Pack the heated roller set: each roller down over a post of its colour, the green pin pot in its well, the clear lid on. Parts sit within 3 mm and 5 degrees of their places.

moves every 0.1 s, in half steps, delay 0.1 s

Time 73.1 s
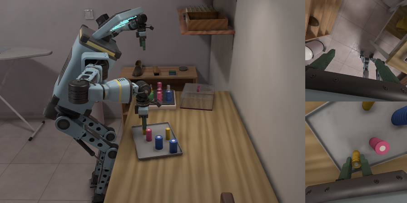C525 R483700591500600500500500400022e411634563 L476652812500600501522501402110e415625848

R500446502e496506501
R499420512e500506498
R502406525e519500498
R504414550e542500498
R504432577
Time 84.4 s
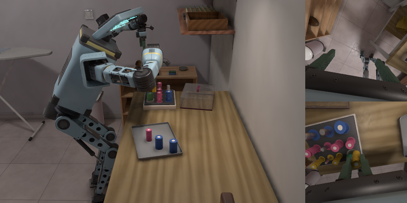C525 R496672670500600499500499400022e488633596 L476652812500600501522501402110e415625848

R482500609
R482502603
R485506581
R492512550
R497512522
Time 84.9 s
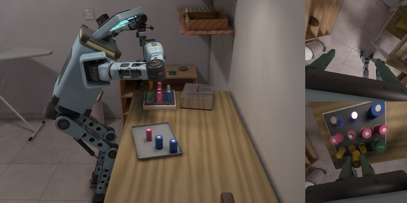C525 R491672698500600499500499400022e501632623 L476652812500600501522501402110e415625848

R498506508
hold
hold
hold
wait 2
R500500498
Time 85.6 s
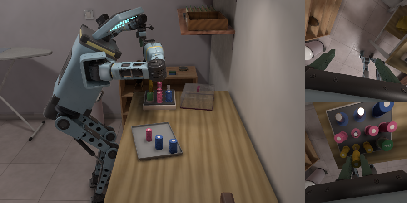C525 R491674701500600500500500400022e502633626 L476652812500600501522501402110e415625848

hold
R500500498
hold
hold
R501510502
R501520502e500504500
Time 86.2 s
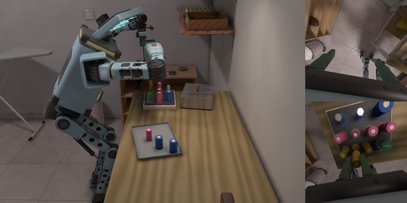C525 R491674701500600500500500400022e502633625 L476652812500600501522501402110e415625848

R501526502
R500526500
R500536500
R500546500
R500548500
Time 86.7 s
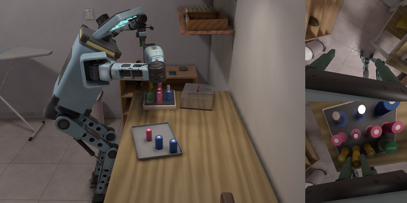C525 R491681701500600500500500400022e502636625 L476652812500600501522501402110e415625848

R500542500
R500528500
R500516500500500500511
R500506500
hold
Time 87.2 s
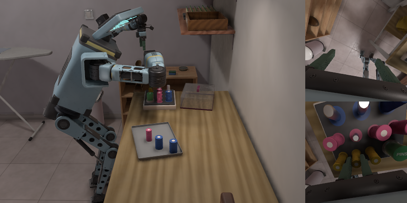C525 R491691701500600500500500400023e501642625 L476652812500600501522501402110e415625848

hold
R500496500
R500474500
R499452496
R498446465
